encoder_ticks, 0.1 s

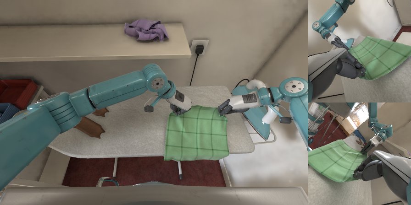R joints 15 41 -3 92 93 -87 -85, 409 -289 968, 16 25 -95, 0 97 25, 0, tips 15 40 125, 21 49 125, 8 48 125. L joints 59 8 -74 85 67 -62 -36, 411 -100 968, 16 0 -99, 18 98 3, 0, tips 12 -42 124, 21 -46 124, 4 -50 125. Torso joints 415. Base. Head 0 54. Camera 109 0 1462, 58 0 -81, 0 -100 0
2217,2518,2012,3094,3102,1063,1083,0,15,40,125,21,49,125,8,48,125,2723,2136,1207,3010,2814,1347,1640,0,12,-42,124,21,-46,124,4,-50,125,415,0,0,2048,2047,2667

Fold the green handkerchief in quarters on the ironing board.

2229,2515,2008,3081,3101,1060,1079,0,19,74,108,18,29,114,5,37,119,2724,2136,1208,3008,2815,1347,1638,0,19,-74,108,19,-27,114,5,-39,119,415,0,0,2048,2047,2667
